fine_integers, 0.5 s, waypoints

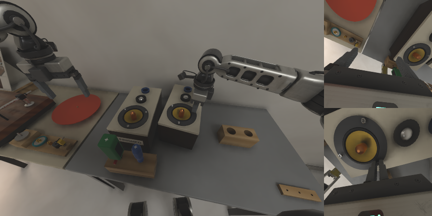R 445 -182 912, 3 0 -100, 89 -45 2, 8. L 460 300 1014, 0 0 -100, 0 -100 0, 110. Base. Head -5 45. Camera 121 -7 1255, 70 -6 -71, -9 -100 0
44548,-18170,91238,26691,16384,393,813,46035,29981,101425,31413,5,1,11000,0,0,0,-880,7863

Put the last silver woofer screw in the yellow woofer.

44559,-18196,90842,26695,16385,373,2173,46032,29952,101437,31414,5,2,11000,-7,-1,0,-894,7851
